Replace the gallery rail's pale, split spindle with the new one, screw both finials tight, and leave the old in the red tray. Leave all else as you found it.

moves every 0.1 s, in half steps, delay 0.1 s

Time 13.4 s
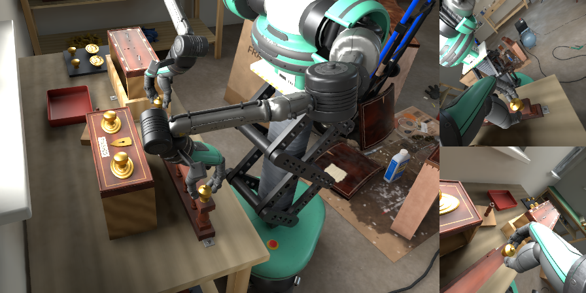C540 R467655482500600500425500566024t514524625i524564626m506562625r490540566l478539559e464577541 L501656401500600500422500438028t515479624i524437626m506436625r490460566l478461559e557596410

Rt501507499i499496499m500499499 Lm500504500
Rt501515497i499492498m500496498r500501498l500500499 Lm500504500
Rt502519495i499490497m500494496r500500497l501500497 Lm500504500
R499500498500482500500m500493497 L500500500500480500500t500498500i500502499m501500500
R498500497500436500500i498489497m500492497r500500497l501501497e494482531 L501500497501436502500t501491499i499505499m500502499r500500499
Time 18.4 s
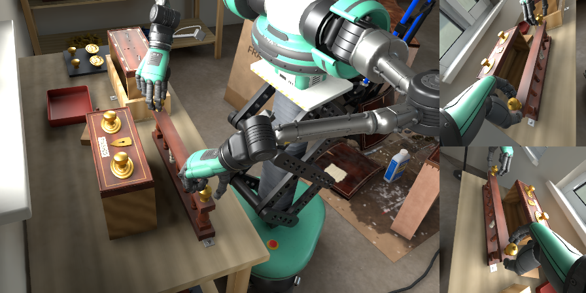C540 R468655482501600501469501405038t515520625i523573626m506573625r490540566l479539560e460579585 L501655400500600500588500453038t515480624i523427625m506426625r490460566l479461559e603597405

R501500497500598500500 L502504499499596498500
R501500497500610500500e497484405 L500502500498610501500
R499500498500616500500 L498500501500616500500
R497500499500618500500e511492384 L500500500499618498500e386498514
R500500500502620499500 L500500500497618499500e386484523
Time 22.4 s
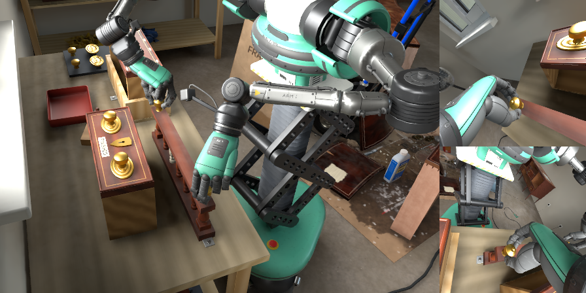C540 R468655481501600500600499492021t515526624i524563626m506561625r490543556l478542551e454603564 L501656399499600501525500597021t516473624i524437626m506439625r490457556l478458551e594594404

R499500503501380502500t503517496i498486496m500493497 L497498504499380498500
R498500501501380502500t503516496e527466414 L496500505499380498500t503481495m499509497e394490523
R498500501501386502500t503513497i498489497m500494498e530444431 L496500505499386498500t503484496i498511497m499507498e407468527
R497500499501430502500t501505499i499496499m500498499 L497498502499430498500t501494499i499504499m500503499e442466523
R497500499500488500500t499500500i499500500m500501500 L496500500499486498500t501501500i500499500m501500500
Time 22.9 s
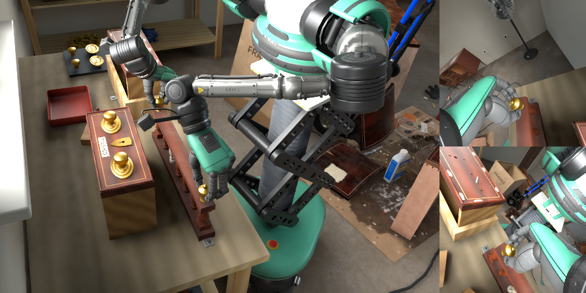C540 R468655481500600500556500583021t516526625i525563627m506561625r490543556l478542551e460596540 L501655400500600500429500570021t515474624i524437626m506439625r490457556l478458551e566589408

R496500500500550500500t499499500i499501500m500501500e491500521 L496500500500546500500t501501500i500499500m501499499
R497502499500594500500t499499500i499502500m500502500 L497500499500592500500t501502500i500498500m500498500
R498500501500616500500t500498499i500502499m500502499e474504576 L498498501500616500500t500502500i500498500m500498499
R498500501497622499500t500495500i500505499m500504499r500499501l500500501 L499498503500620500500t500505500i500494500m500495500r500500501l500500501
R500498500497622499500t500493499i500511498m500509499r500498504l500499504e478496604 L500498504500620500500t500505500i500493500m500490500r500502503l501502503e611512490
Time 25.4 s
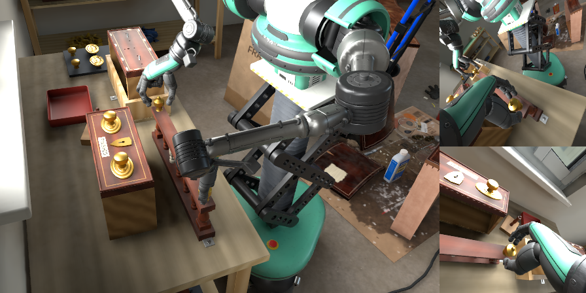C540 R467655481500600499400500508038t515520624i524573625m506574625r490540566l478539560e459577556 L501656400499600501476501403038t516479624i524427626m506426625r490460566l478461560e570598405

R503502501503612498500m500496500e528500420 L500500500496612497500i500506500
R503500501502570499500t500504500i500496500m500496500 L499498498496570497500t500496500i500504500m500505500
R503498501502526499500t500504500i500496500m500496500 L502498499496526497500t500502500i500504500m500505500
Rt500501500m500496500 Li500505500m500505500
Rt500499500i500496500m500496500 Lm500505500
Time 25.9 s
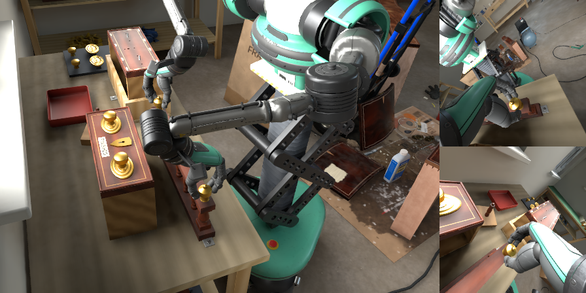C540 R467655481500600500425500566027t516525625i524567625m506567625r490540566l478539560e464578541 L501655400500600500422500437027t515477624i524435625m506434625r490460566l478461560e557596410

Ri500496501m500496501 Li500505500m500505500
Ri500501500m500496500 L499500498500500500500i499500500m500505500
Rm500498500 Lm500505500
Rt500507499i499497499m500498499 Lt501494500i499504499m500502499
Rt501515496i499492498m499494497r500500497l501500497 Lt501485498i499509498m500505497r500500497l500500498
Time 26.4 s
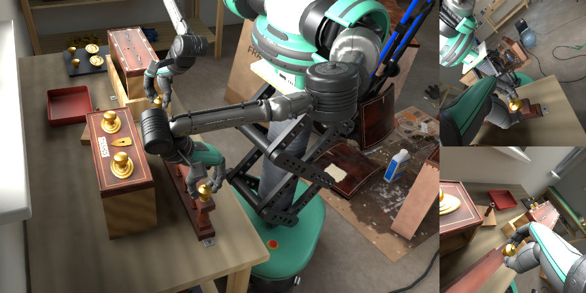C540 R467655482500600500425500566026t515524624i524567625m506564626r490540566l478539560e464578541 L501655401500600500422500437026t515479624i524436626m506439626r490460566l478461560e557596410

R501500497500468500500t501513497m500495497 L499500498500468500500t502478495i498513496m499509495l501500497
R499500498498422501500t501513497m500494497r500500497e492476543 L501500497500420500500t502480494m499510495r500500497e535502485
R500498500498392501500t501513497i499492498m500493497r500500497l501501497 L502500499500390500500t502483495m499509496r500500497l501499497
R502498499500382500500t501514496e483480588 L502500499500382500500t503482495i498512496r500500497
R502498499500380500500t501516495i498491497m500492497r500500497 L502498499501380502500t504481495l500500498
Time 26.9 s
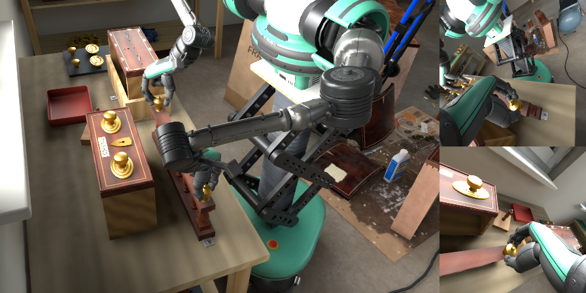C540 R467655482501600500401501513022t516527624i524565625m506563625r490540562l479540556e462575549 L501655400501600499470500404021t513475624i523439626m505439625r490460562l479460556e563597407

R502498499498380501500t501518495i498490497m500491497r500500497l500500498e485502612 L503498498499378503500r500500497l500500498e619496479
R502498499499382503500t502519494i498489497l500500498 L503498498501380502500l500500498
R504498500499384503500r500501497l500500498e499514604 L503498498501382502500
R504498500498394501500l500501498 L504498500501394502500t505481495r500499498l500499498
R504498500500414500500e508500551 L507498501500412504500e579498510
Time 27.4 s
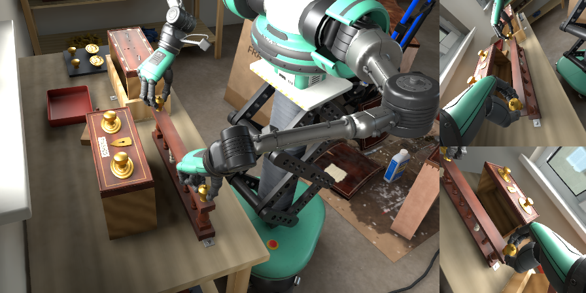C540 R467655482500600501443500418021t516528624i524565625m506563625r490540558l479540552e459576577 L500655400501600500571499430021t513475624i523438626m505439625r490460559l479460553e591597403

R503498501500428500500 L507498501499426503500
R504498500500432500500t501518495r499502499l500501499 L507498501501430502500t506481495i498512496r500499499l500499499
R504498500499432498500e489542518 L506498503501432502500
R503498501499432498500e481574515 L506498503500432500500
R503500501500432500500e481584506 L505498504500432500500t505483495i498514495m500510496r499499499
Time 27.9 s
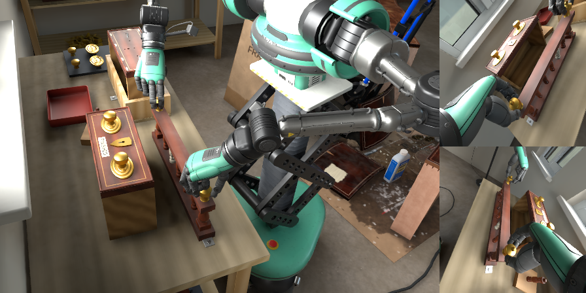C540 R467655481500600500507500400021t515527624i524564625m506563625r490542556l478542551e459580585 L501655399500600500600500490021t513473624i524437626m505438625r490458557l478458551e607597405

R503500501501426502500e481586487 L505498504500426500500
R502500503501418502500e484582468 L506498506500418500500
R502500503500412500500 L506498506500412500500
R502502503500402500500e494524469 L504500507499404498500e453494490
R502502503500392500500 L503500505499392498500e428490486
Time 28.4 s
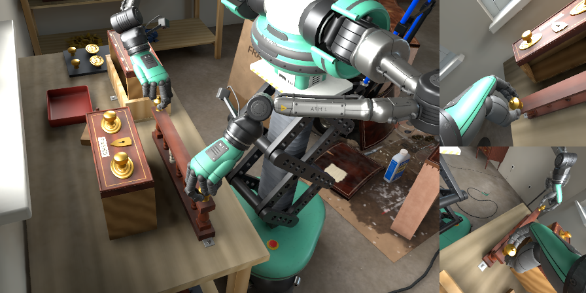C540 R468655481500600500573500431021t515528624i524564625m506563625r490542556l478542551e455600580 L501655399500600500580500560021t515473624i524437626m505438625r490458556l478458551e607596406

R501502502503384501500 L503498505500384500500
R501502502501382502500 L501500506500382500500e391476495
R501502502499380503500e515494393 L500500504499380498500e381474505
R501502502502378503500 L500498504499380498500
R503502501502378503500t503520494r500501500e527472409 L500500504501380497500e393490519
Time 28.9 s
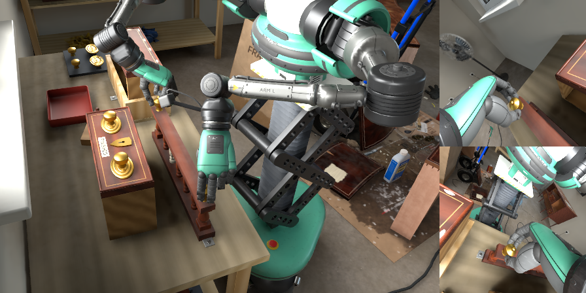C540 R468655481501600499595499531021t515527624i524564625m506563625r490542556l478542551e455602554 L501655399499600500485500599021t515474624i524437626m505439625r490458556l478458551e582592404

R502500499502382503500t502518495i499491497m500492497e531442425 L499500503501382497500t503484496i498513496m500508497r500499500e402468530
R500500500502420503500t500508498i499496499m500497499e525446454 L497498504499420498500t501493499i499506499m500503499e435466527
R498500501502474503500t498500500i499500500m500501500r500499500 L497498504500474500500t501500500i500499500m500499500r500501500
R498500501499536503500t498499500i500501500m500502500 L498500501500536500500t501501500i500499500r500501500
R497502502499586503500t498499500i500501500m500502500e481504547 L498500501500586500500t501502500i500498500m500499500e555486487
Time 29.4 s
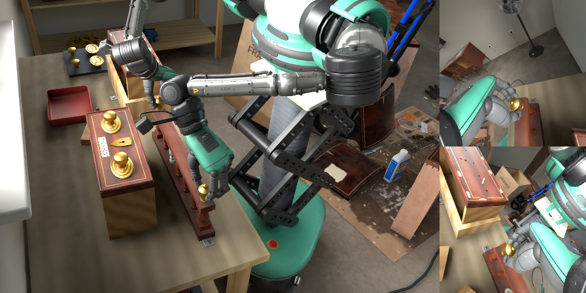C540 R468655481501600500557499582024t516525624i524565625m506563625r490542556l478542551e461593539 L501655400500600500429500571023t515475624i524436626m505438625r490458556l478458551e564587409

R497500502500612500500t499498500i500502500m500503500 L499498503500612500500t500502500i500498500m500498500
R497498502500620500500t500497500i500504500m500504500e475498585 L500498504500618500500t500504500i500496500m500497500e599498484
R498498501500620500500t500494500i500507500m500509500r500500503l500499503 L502498503500618500500t500506500i499490499m500490499r500500503l501502502
R499498503500620500500t500496500m500507500r500499504e485488607 L501498502498618501500t500503500i499492499m501489499r500501504l500501503
R499498503497618499500t500498500r500499507l501498506 L501500502498616501500i500495499r500501507l501502506
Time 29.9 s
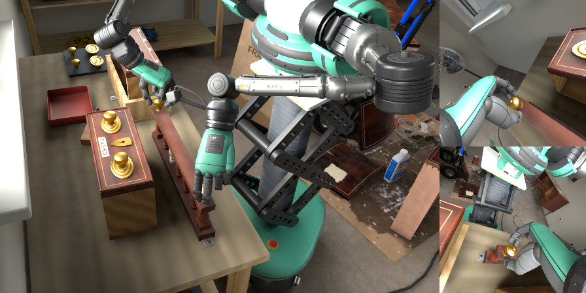C540 R468655481500600501600500493035t515521624i524571625m506571625r490542558l478541552e455594557 L501655400501600500524499597036t515480624i524429626m505430625r490458558l478459552e585586405

R498498501497616499500l500499503e503474604 L501500502500614500500t500499500m501498500l500501503
R498498501497606499500r500499504 L502498499500606500500i500501500r500501504l501502503
R500496500498594501500r500500502l500500502 L501496497501594502500r500500502l501501503
R500498500498586501500r500500502e519456549 L501500497501584502500m500501500r500500502
R502498499497576499500r500500502 L499500498501574502500r500500502
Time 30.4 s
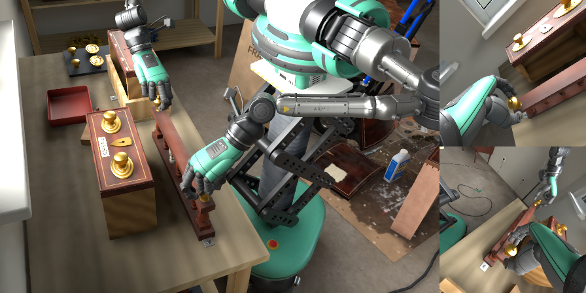C540 R468655481500600501550501413038t515520624i524573625m506573625r490540564l478540557e456588581 L501655400501600499594499534039t515480624i524427625m506426625r490460564l479461558e607595406

R502498499497566499500l501500502 L501500497501566502500
R502498499499560498500e522434494 L501500497500560500500
R503498501500558500500e523434485 L499498498500558500500
R501500502502560499500e512468489 L500500500500560500500e473508492
R501500502502564499500e495510498 L500500500500564500500
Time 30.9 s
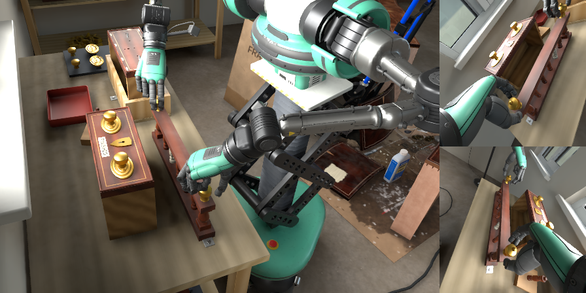C540 R468655481500600500493500400038t515520624i524573625m506573625r490540566l479539559e462572583 L501655400500600499597500476038t515480624i524427625m506426625r490460566l479461559e606596406

R498498501500566500500e483538498 L500502500500564500500e459512489
R497498499498570501500e479550487 L498498501500570500500
R497500499500590500500e478540457 L500502500499588498500
R499500498499610498500 L499500498499608498500
R501500497499618498500e498492391 L500502500499618498500
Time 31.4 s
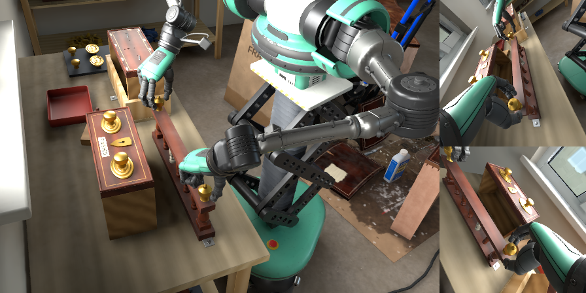C540 R468655482500600501436501423038t515520624i524573625m506573625r490540566l479540559e458580579 L501655400500600499565499424038t515480624i524427625m506426625r490460566l479461559e593598403

R501500497502618499500 L500502500500618500500
R500500500503618501500e518488382 L500500500499618498500e388494522
R501502502502618499500t500504500i500496500m500497500e523498393 L502500499498620497500t500497500i500503500m500502500
R501500502502620499500t500505500i500495500m500495500e524504408 L500498500496620497500t500496500i500504500m500504500
R503500501502608499500t500505500i500495500e532488422 L500498500497608499500t500496500i500504500
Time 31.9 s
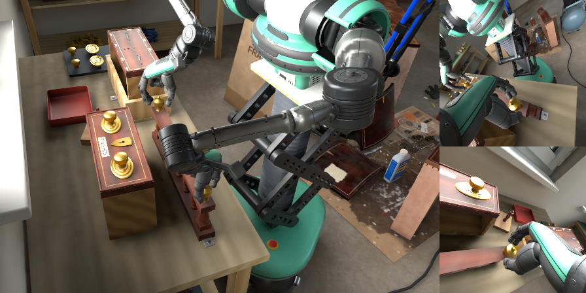C540 R467655481500600499405501531035t515522624i524571625m506572625r490540566l479540559e460579551 L501655400499600501453500412036t515479624i524428625m506427625r490460566l479461559e564597407

R503500501502566499500t500505500i500495500m500495500 L500498500497564499500t500496500i500504500m500504500
Rt500501500i500495500m500495500e512488484 L503498498498522497500i500504500m500504500
R503498501t500499500i500495500m500495500 L502498499t500501500i500504500
Ri500499500m500495500 Li500504500m500504500
Rt500503499i500498499m500499499 L500500500498500501500i500504500m500504501
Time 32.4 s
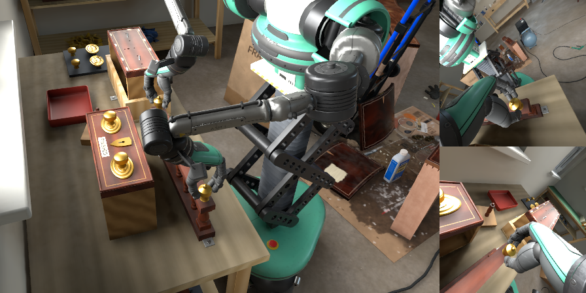C540 R467655482500600500425500566026t515524625i524565626m506565625r490540566l479540559e465576540 L501655400500600500422501437028t515477624i524434625m506433625r490460566l479461559e556596410

Rt501511498i499494498m500496498r500500498l500500499 Li500504500
R502500499500482500500t502517496i499491498m499494497r500500497l500500497 L502500499500482500500i500499500m500504500
R500500500500436500500 L502500499500436500500i500499500m500506500e525502488
R500498500500398500500i498490497m500493497r500500497 L501500497498398501500m500503500
R500498500501382502500t501515496r500500497l501501498e484476582 L500498500498382501500t500492499i499505499m500503498r500500499
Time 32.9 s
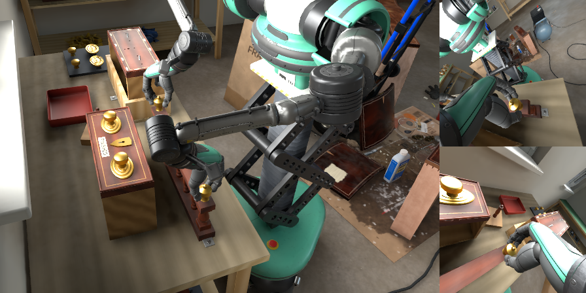C540 R467655482501600500413501549022t515528624i524565626m506564625r490540564l479540557e464575543 L501655400500600500437500423026t515477624i524435625m506437626r490460566l479461559e559596409

R502498499499380503500t501517495i498489496m500492497l501501498 L502498499501378502500t501484497i499509498m499508496r500500497l500499498e599500472
R502498499498380501500t501519494i498488496m500491497r500500497l501501498 L501498497502378503500t502478494i498512496m499511494l501500497
R502498499500382500500t501520494l500500498 L502496499501380502500i499510497r500500497l501500497
R503498501500384500500r500501497l500500498e495518609 L502496499501382502500t504480494i498512497m500513495r500500497l501500497e617498496
R503498501498390501500l500500498 L502496499500390504500r500500497
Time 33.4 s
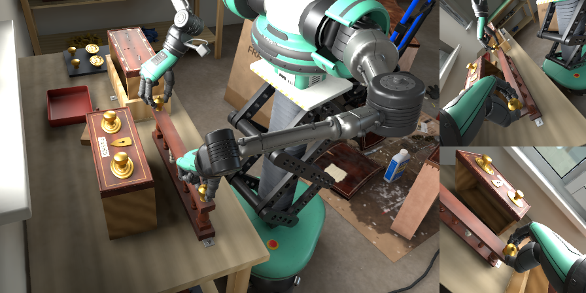C540 R467655481501600501423501436021t515528624i524564625m506564625r490540559l479541554e459574570 L501655400502600499550498413021t514474624i524438625m506437625r490460563l479461556e584597403

R503498501498408501500e507502558 L503496501500406504500r500500497l500500498
R503498501500424500500r500501498l500501498 L504496500501422502500i498512496r500499497l500500498
R503498501500432500500 L504496500501430502500
R503498501499434498500e492534518 L505496502499432503500
R503498501500434500500r499501499e483564514 L504496503498432501500r500499498l500499499
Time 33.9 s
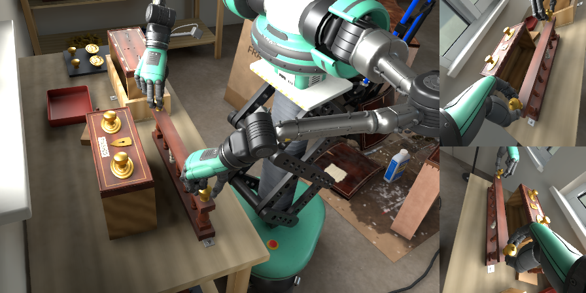C540 R467655481500600501491501400021t514528624i524564625m506564625r490542556l478541551e461576584 L501655400500600500597500474021t514474624i524438626m507437626r490459559l479461553e604597405

R503498501498434501500t502517495i498489497m499491497e480582509 L504496503500434500500e515502506
R501498502500430500500t501513497i499491498m499493498r499502499e481586495 L504496503500432500500
R501498502500422500500t501514496m500493497e483584478 L505498504498424501500t505480494r499499499l500499499
R501500502500416500500t501517495i498489496m500492496r500501500e485570458 L505498504498416501500
R502500503498408501500t501520494i498488496m500491496 L505498504500406500500
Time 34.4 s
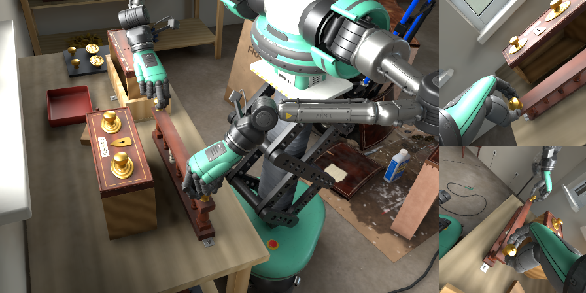C540 R467655481501600501554500416021t515528624i524564626m506564625r490543556l478542551e456595584 L501655399500600500592500539021t514473624i524437626m507437626r490458557l478459552e608597406

R502500503498396501500 L505498504502396499500
R501500502501386502500t501514496i498490497m500493497e497512401 L503498505500388500500
R501500502501382502500 L502498503499382498500
R503500501501380502500t502516495m500492497e513490389 L502498503499380498500e382478502
R501500502501380502500t501519494i498488496 L500498504499378498500
